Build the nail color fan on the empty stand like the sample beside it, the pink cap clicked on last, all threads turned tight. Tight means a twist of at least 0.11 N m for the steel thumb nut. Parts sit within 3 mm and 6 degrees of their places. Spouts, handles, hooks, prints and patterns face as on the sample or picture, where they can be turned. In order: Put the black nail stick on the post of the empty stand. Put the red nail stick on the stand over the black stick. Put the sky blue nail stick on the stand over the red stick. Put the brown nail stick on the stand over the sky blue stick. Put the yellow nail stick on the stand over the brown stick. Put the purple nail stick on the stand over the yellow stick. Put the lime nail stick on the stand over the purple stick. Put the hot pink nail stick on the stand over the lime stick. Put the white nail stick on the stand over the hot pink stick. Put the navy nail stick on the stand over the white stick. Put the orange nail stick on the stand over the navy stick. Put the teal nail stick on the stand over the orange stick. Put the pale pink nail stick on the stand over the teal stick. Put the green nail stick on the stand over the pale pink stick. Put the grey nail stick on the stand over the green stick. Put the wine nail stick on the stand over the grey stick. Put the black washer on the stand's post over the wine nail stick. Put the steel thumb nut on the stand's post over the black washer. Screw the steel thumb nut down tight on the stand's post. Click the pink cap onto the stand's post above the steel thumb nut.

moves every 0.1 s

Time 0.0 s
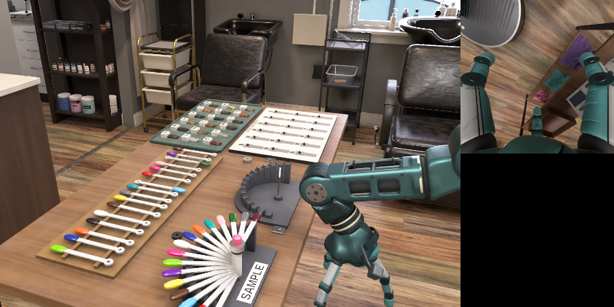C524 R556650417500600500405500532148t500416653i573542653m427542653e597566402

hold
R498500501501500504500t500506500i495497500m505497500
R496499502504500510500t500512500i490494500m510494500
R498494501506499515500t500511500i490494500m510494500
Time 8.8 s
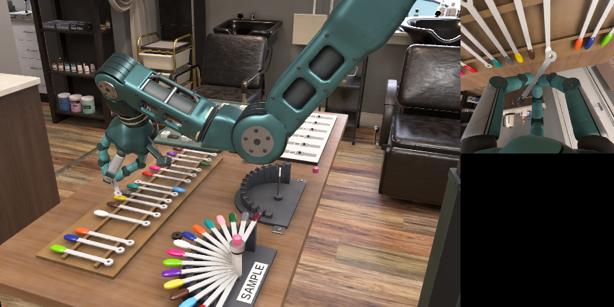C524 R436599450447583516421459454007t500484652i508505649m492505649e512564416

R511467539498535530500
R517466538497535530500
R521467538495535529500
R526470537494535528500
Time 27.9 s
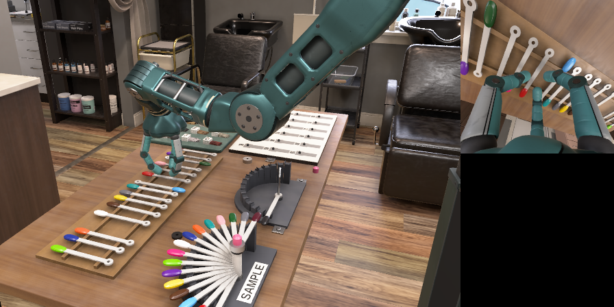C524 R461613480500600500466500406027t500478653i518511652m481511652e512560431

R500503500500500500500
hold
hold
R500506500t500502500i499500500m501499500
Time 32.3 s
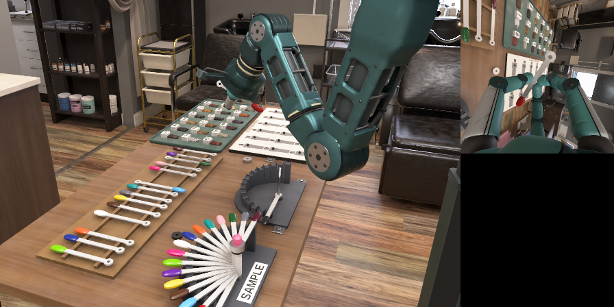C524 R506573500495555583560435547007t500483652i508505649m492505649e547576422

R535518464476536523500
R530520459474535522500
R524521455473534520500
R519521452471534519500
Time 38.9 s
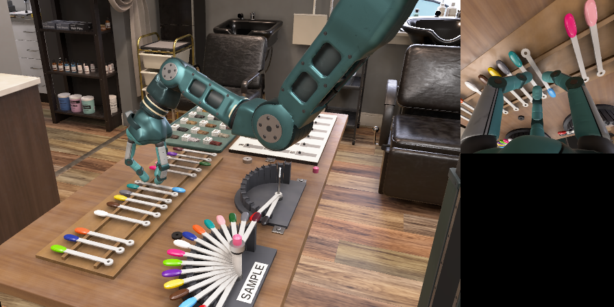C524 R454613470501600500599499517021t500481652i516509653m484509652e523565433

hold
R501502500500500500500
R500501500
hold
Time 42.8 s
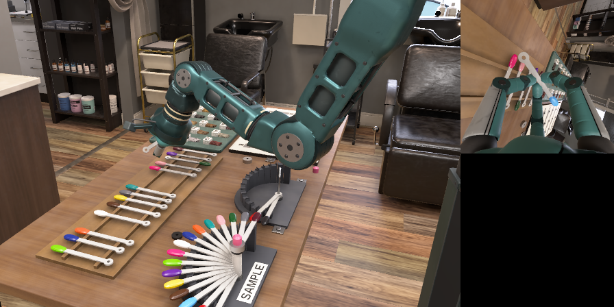C524 R457599494467559573527432568008t500489650i514508652m491505650e532572425

R496481493530457483500
R497484487528457481500
R500488480526457478500
R504493475525457477500
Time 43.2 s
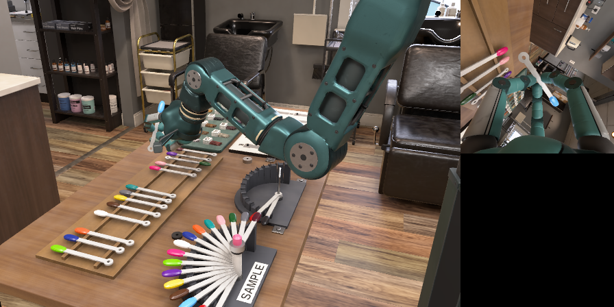C524 R455591488436544563471410533008t500489650i514508652m491505650e537574421

R510499472522457475500
R516503470520458474500
R522506469518459473500
R528509469517460471500
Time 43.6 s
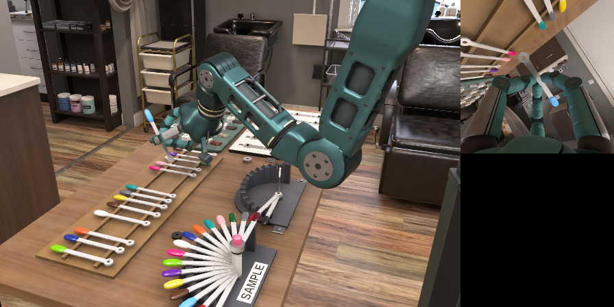C524 R462592475424556533436427477008t500489650i514508652m491505650e542576417

R535511471514462470500
R541512472512464470500
R546511475509466470500
R550509477507467470500
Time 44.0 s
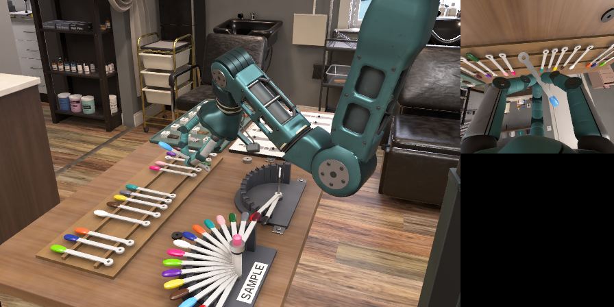C524 R479598463443582509437464431008t500489650i514508652m491505650e548578413

R553505480505468470500
R555502482503470470500
R554499485502473471500
R552497487501475473500
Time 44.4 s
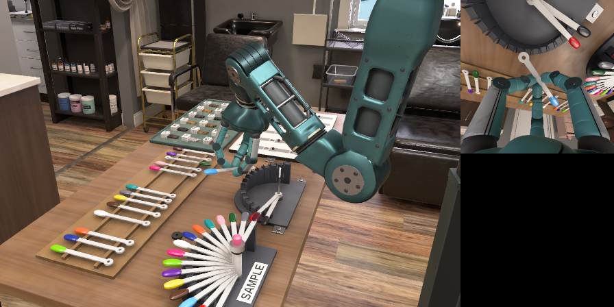C524 R503599455481598497463491407008t500489650i514508652m491505650e552578409

R542496490499481478500
R529497493499487485500
R515501497499493492500
R505505499
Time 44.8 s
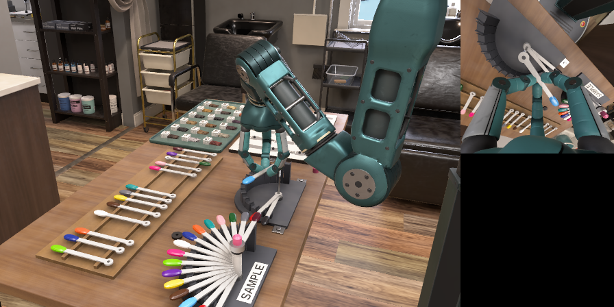C524 R517598452504600495481496402008t500489650i514508652m491505650e556579407

R500505500
hold
hold
hold
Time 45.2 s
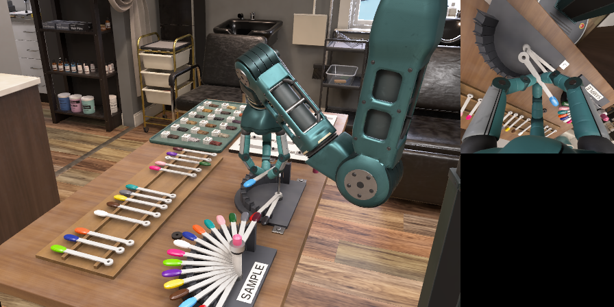C524 R517600452505600495482496402008t500489650i514508652m491505650e556579407

R501501499499496499500
R501502499498494498500
R501504499499495498500
R501505500
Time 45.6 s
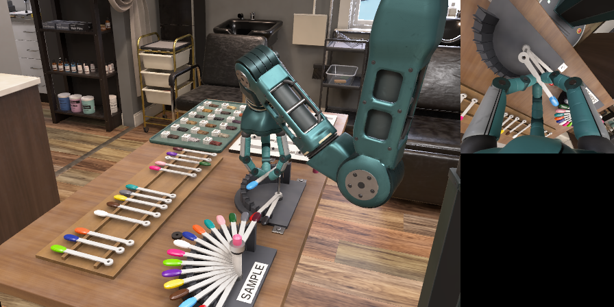C524 R518601451508600494488495401008t500489650i514508652m491505650e556579406

R500506500
R499505500
hold
R500501499
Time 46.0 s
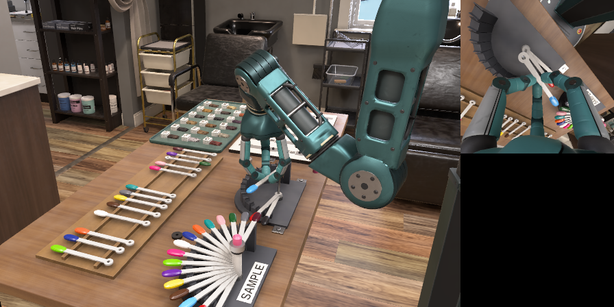C524 R517602451508600494488495401008t500489650i514508652m491505650e557579406

hold
hold
R501500500
R500500501
hold
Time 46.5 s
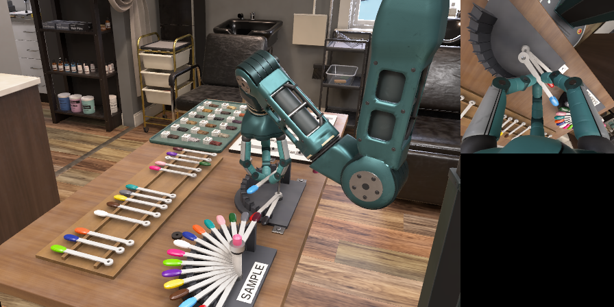C524 R518603451508600494488495401008t500489650i514508652m491505650e558579406

R500500500
hold
hold
R500504500499501500500
R499508501499502500500
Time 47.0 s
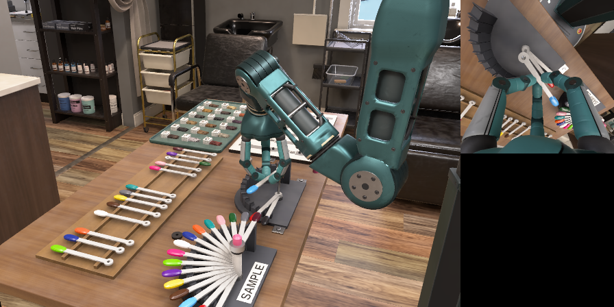C524 R518603451508599494488495401008t500489650i514508652m491505650e558579406

R498513502500505499500
R498517502500507499500
R497519503499508499500
R498519503499508499500
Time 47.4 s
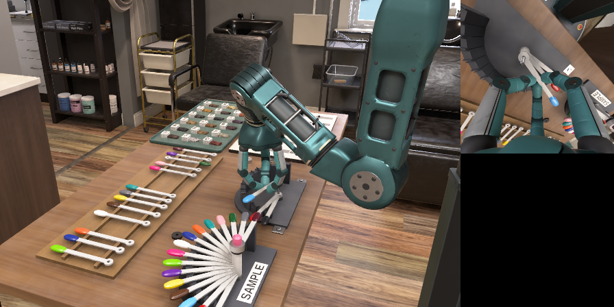C524 R517610452509599492479494402008t500489650i514508652m491505650e558579406

R498515502499505499500
R499511501
R500505500
hold
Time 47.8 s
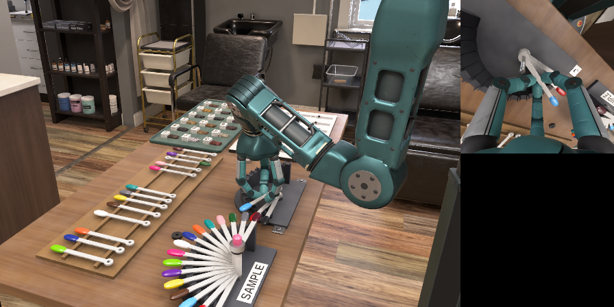C524 R516615453509599490475493404008t500489650i514508652m491505650e558579406

hold
R500500500
Rt500504499
R502500503t500501500i493496496m501499499
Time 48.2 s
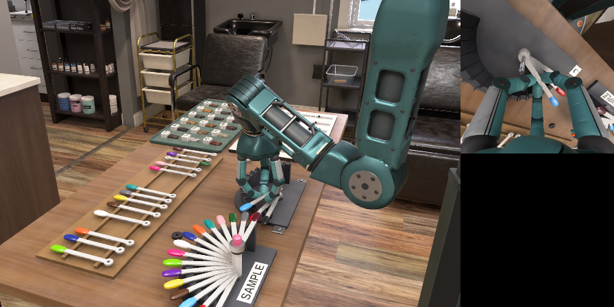C524 R516615453509599491475493403008t500489650i514508652m491505650e558579406

R504500505t500493502i500500499m495503502
R504500504t500489502i505503500m490506503
Rt500489502i505503501m491505503
Ri505503501m493504501
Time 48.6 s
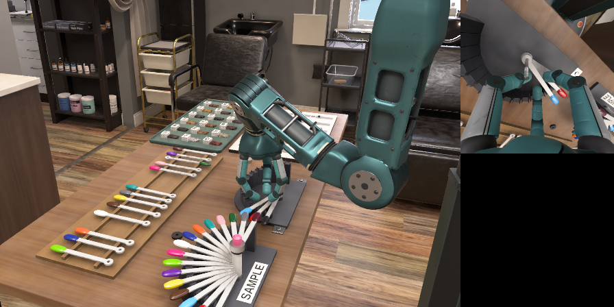C524 R518615454509599490475493404025t500478652i518510652m482510652e558579406

Rt500498500i502501500m497502500
R499500500
R499499500t500498500i502501500m496502501
R499493500t500495500i504503500m493504501
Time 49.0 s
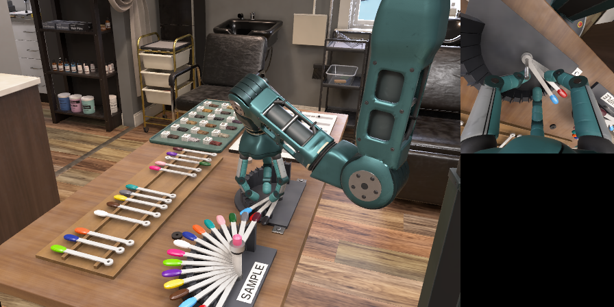C524 R518614454509599490475493404030t500476652i520512652m480511652e558579406

R497486500m492505501
R485482498501501500500m496502500
R470484495501502501500m500500499
R452491492502502503500m501499500
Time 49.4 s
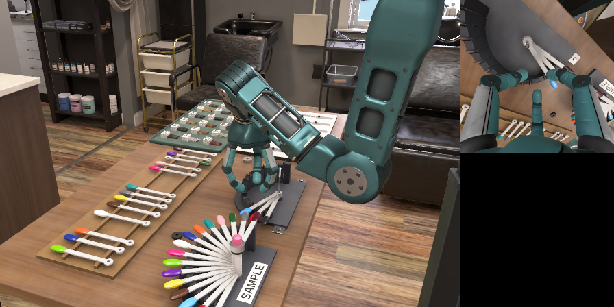C524 R509608453508599492473494404038t500473652i523513652m475514652e552578409

R439499490503503504500
R432504489504504504500
R431504489503504504500
R432504489502503502500
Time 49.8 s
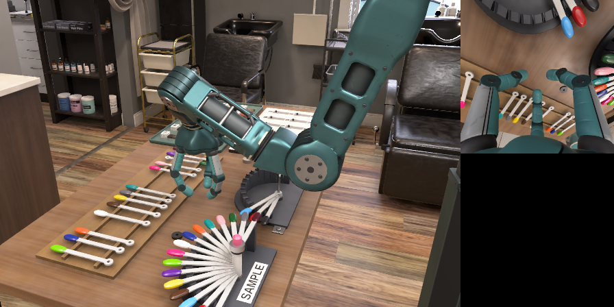C524 R481609448503600497468498405038t500473652i523514652m476514653e535575413

R433504489502503501500
R434504490502503501500
R439503491502503502500
R453504492
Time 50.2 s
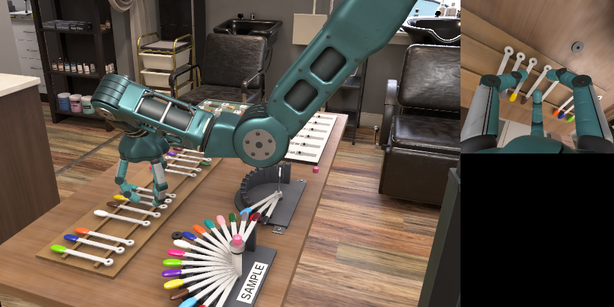C524 R454610444502600500464500407038t500473652i523514652m476514653e513564415

R470506495501502502500
R486507498
R496507500
R500505500
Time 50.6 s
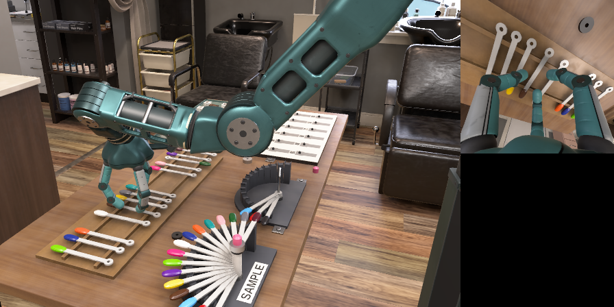C524 R448613443501600500463501407038t500473652i523514652m476514653e506560414

hold
R500501500
hold
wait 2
R501505500t500505500i496498500m505497500
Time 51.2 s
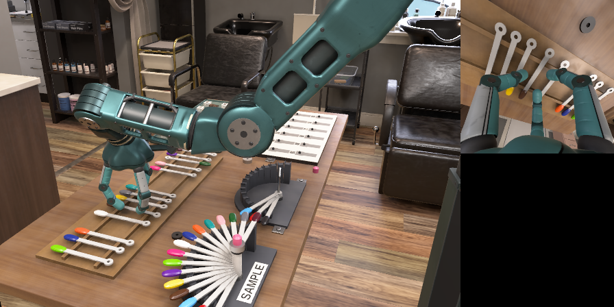C524 R448614443501600500463500407038t500473652i523513652m476514653e506560414

R501510500t500511500i491495500m510494500
R501511500t500512500i490494500m511494500
R500509500t500501500i498499500m503498499
R500507500t500505498i494496497m507496497
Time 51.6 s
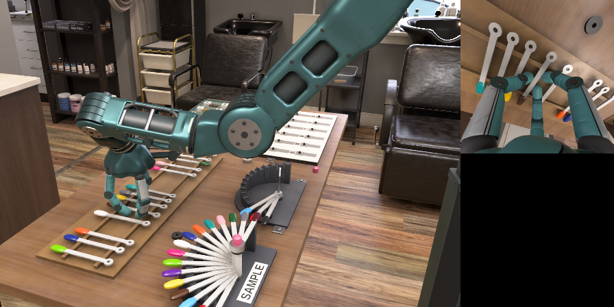C524 R448618443501600500463500407018t500482652i515509652m485509652e507560414

Rt500504500i496498500m503498500
R500502500t500503499i498499499m503498499
Rt500505498i495497497m506497497
Rt500507496i491495494m510495494
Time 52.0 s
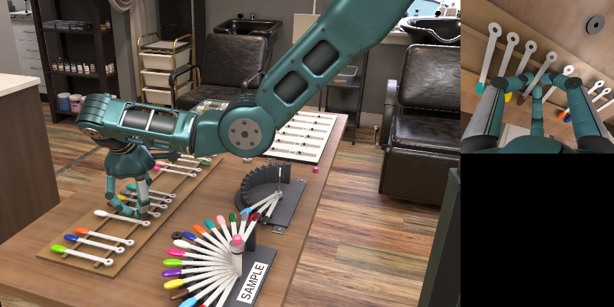C524 R448618443500600500463501407011t500484652i512507650m489506651e506560414

Ri492496496m508495495
R500500499t500508497m506496497
R500494499i496498499m504497498
R503488500500499500500t500509496m504497498
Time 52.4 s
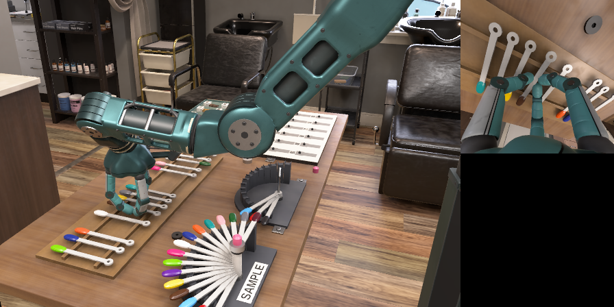C524 R448617443501600500463500407008t500484652i509505650m491505650e507560414

R518483503501493500500m504497498
R536483505502485500500
R552484506502479501500i497497498m504496498
R562484508503476500500i497496498m504496498
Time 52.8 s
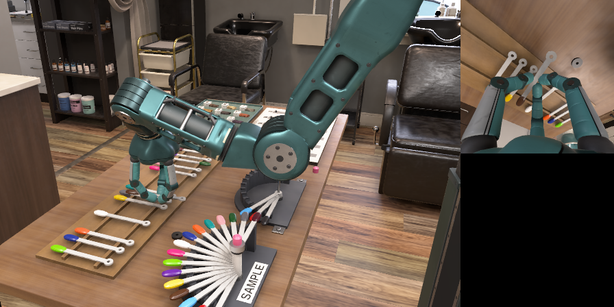C524 R464610445499600503485503401008t500484652i510506650m491505650e521569413

R566485509504474500500i497496498m503496498
R565485508504473500500i497496498m503496498
R565485508503474500500i497496498m503496498
R564485508503474500500t500509495i498496498m503495497
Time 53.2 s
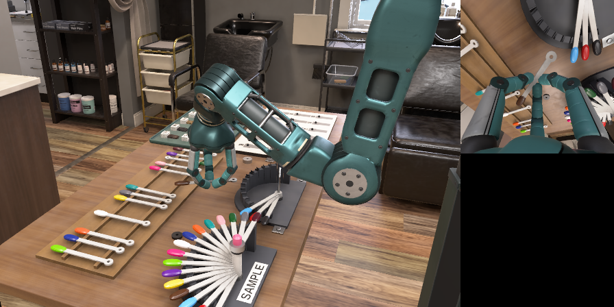C524 R492603449496600507523508403008t500484652i510506650m491505650e549578408

R562486508504475500500i498496498m503495497
R558487508504476500500i498495498m503495498
R546490506503481499500t500509496i498495498m502495498
R532495504502487499500i498495498m502495498
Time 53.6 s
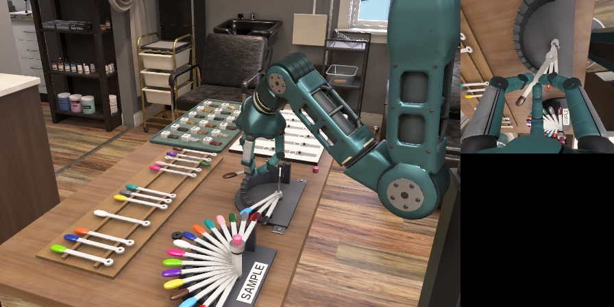C524 R514598452493599510552512415008t500484652i510506650m491505650e570578397

R516500502501493499500i498495498m502495498
R506504501t500510495i499495498m502495498
Ri499495498m502495498
R500503500500500500500i499495498m502495498
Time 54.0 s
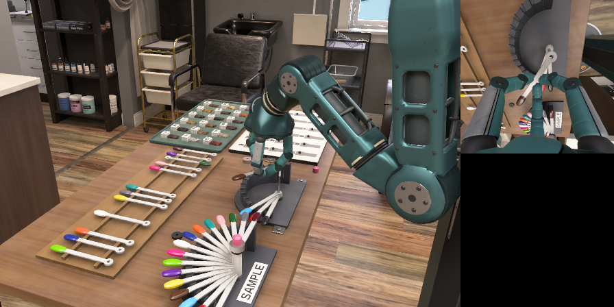C524 R516599452494599510555512417008t500484652i510506650m491505650e572577393

R500501500t500509496i499495499m502495498
Ri499495499m501495498
Ri499495499m501495499
Rt500510495i499495498m501494498
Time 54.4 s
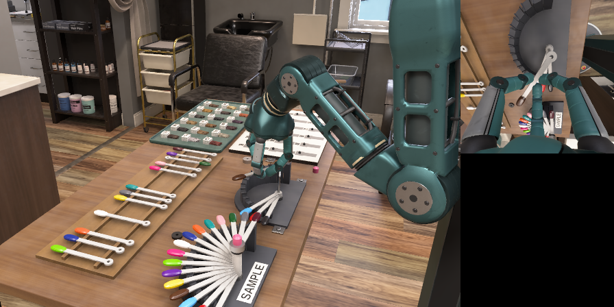C524 R516600452493599511555512417009t500484652i510506650m490506650e573577392

Ri499495498m501494498
R500502500499499499500i499495499m501494498
R501505500497498499500i499495499m501494498
R500506501i499494499m501494499
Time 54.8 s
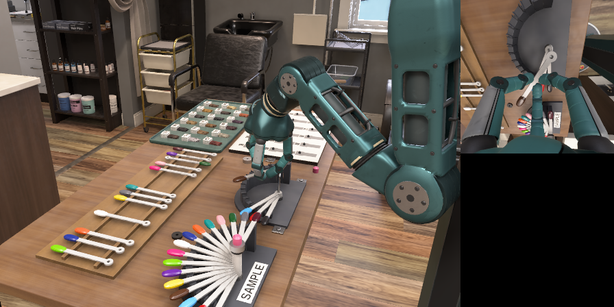C524 R517601452494600508557510418009t500485652i510506650m490506650e572577393

R499505501i499494499m501494499
R499503500i500494498m501494498
Ri500494498m501494498
R501500499i500494498m501494498
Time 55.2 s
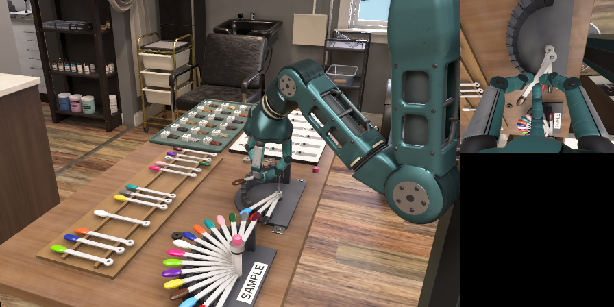C524 R516602452494600508557510418009t500485652i510506650m490506650e572577392

R501500499i500494499m501494498
Ri500494499m501494498
R500500501i500494499m501494498
Ri499494498m501494498
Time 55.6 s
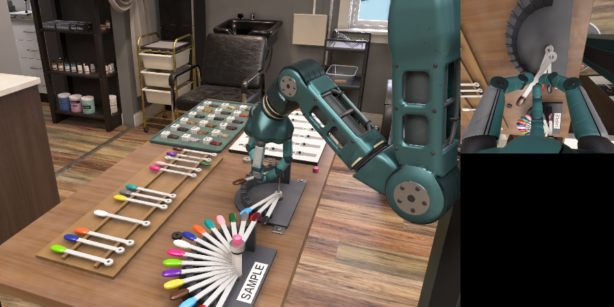C524 R517602452494600508557510418009t500485652i510506650m490506650e572577392

Ri499494498m501494498
Ri499494499m501494499
Ri500494499m501494498
R500501500i500494499m501494498
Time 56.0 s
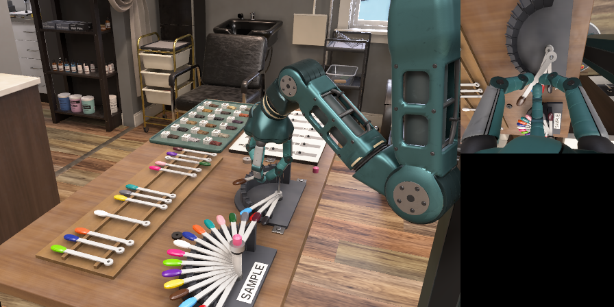C524 R517602452494600508557510418009t500485652i510506650m490506650e572577392

R500504500500500499500i500494498m501494498
R500507500i500494498m501494498
R499513500499500499500i500494499m501494499
R499518500498500498500i500494499m501494498
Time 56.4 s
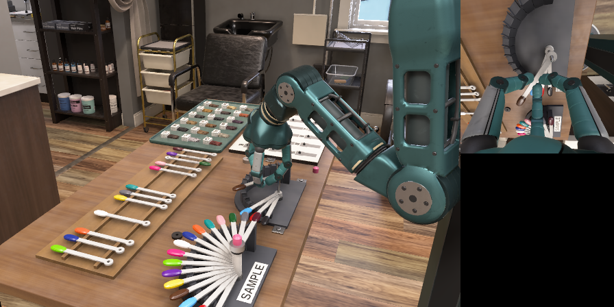C524 R516606452496600507557508418009t500485652i510506650m490506651e573577392

R500520500498500498500i500494499m501494498
R500519500499500498500i499494498m501494498
R500515500i499494498m501494498
R500510500i499494499m501494499
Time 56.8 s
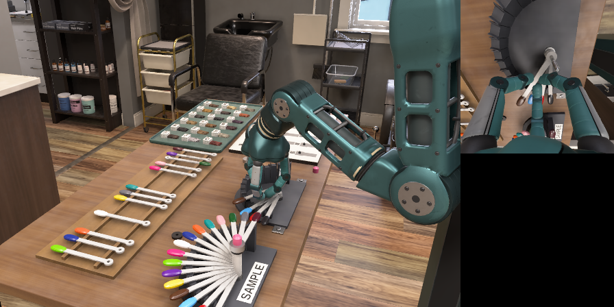C524 R516614452498600505557505418009t500485652i510506650m490506650e573576391

R500505500i500494499m501494498
Ri500494499m501494499
Ri500494498m501494498
Ri499494498m501494498
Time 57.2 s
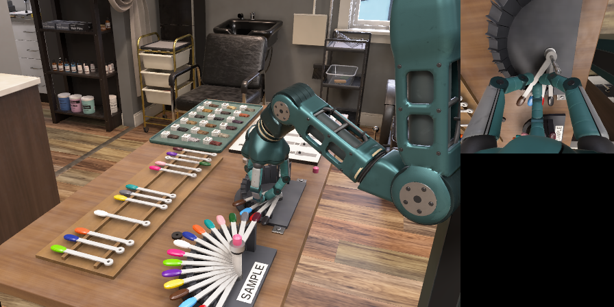C524 R516614452498600505557505418009t500485652i510506650m490506650e574576391

Rt500507497i499496499m501496499
R502500501t500503499i500499500m500499500
R503500501t500499500i501500500m499500500
R503500501t500499500i501501500m499501500
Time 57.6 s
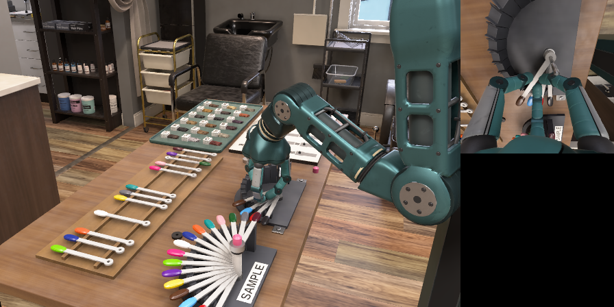C524 R517614452498600505557506418011t500483652i511506650m490506651e574576391

Rt500499499i502501500m498501500
Rt500498499i503502500m498501500
Rt500496499i504502500m496502500
Rt500497500m496502500
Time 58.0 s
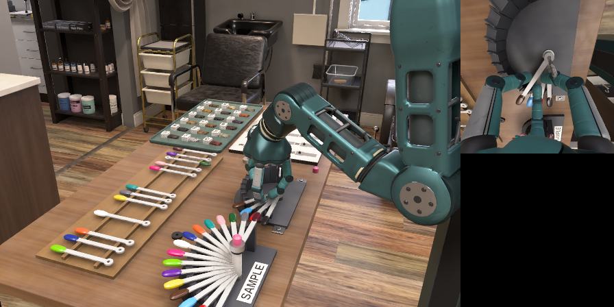C524 R517614453498600505557506418018t500479651i514508650m487508650e574576390

Rt500499500
Rt500501500m499501500
Rt500499501i503502502m497502502
R500495500
R499488500499501500500t500502500i498499500m502499500
